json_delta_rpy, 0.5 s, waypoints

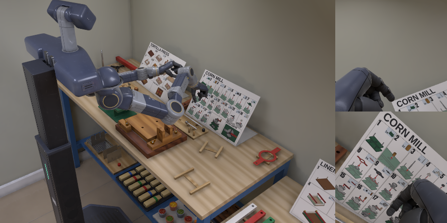R 682 -123 188, 0 0 -100, 100 0 0, 7, tips 15 31 125, 15 62 126, 7 43 75, -10 40 66, -21 39 59. L 710 54 273, 66 -58 -47, -54 7 -84, 16, tips 15 -25 125, 15 -68 125, 7 -43 75, -10 -40 66, -22 -39 59. Base. Camera -475 -1303 1172, 52 66 -54, 79 -62 1

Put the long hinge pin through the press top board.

{"right": {"position": {"x": 0.1, "y": 0.2, "z": -0.3}, "thumb": {"thumb_x": -0.4, "thumb_y": -0.5, "thumb_z": -0.8}, "index": {"index_x": -0.1, "index_y": 0.1, "index_z": 0.0}, "middle": {"middle_x": -0.1, "middle_y": -0.6, "middle_z": -0.4}, "ring": {"ring_x": 0.0, "ring_y": 0.0, "ring_z": 0.1}, "little": {"little_x": -0.5, "little_y": 0.1, "little_z": 0.3}}, "left": {"position": {"x": -16.0, "y": 34.1, "z": -149.9}, "rotation": {"roll": 10.5, "pitch": 21.0, "yaw": 16.8}, "thumb": {"thumb_x": -0.1, "thumb_y": 0.2, "thumb_z": -0.4}, "index": {"index_x": -0.3, "index_y": 0.3, "index_z": -0.2}, "middle": {"middle_x": 0.0, "middle_y": -0.1, "middle_z": 0.2}, "ring": {"ring_x": -0.1, "ring_y": -0.2, "ring_z": -0.2}, "little": {"little_x": 0.3, "little_y": -0.2, "little_z": -0.3}}, "base": {"forward": 0.1, "left": -0.2, "turn_left": 0.0}}
